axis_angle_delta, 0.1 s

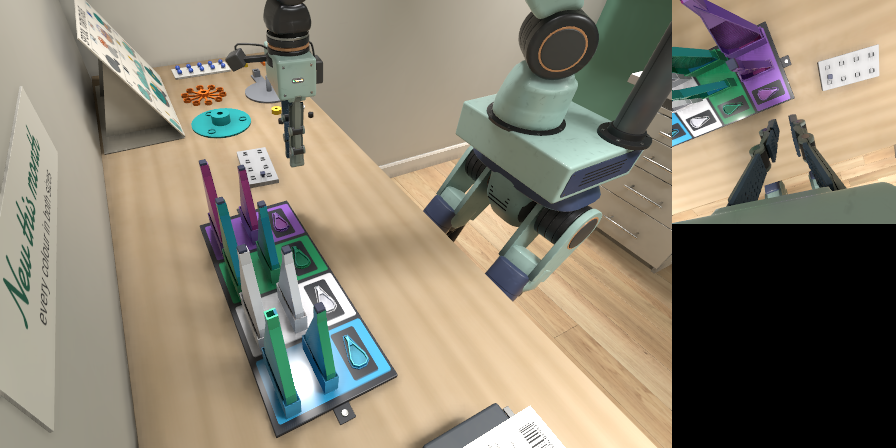R 477 -120 148, 0 0 -100, -13 -99 0, 21. Base. Camera 699 458 543, -35 -64 -68, -89 45 3

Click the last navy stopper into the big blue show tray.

position: 0.2 -5.8 -2.2; rotation: -0.18 0.01 -0.98 3.1
base: 0.0 0.0 0.0
